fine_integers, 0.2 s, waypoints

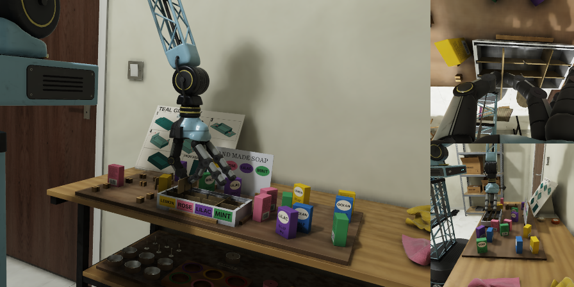R 524 -97 884, 1 -4 -100, 13 -99 4, 0, tips 0 -12 176, 30 125 157, 0 9 176, -30 122 159. Base. Camera -335 -731 1155, 83 53 -15, 55 -83 8
52445,-9654,88419,30965,2026,79,0,0,-1242,17619,3034,12467,15701,0,933,17572,-3034,12231,15919,0,0,0

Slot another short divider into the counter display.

52433,-9735,87605,31140,2022,73,0,0,-809,17474,3034,12376,15772,0,495,17415,-3034,12429,15734,30,0,9
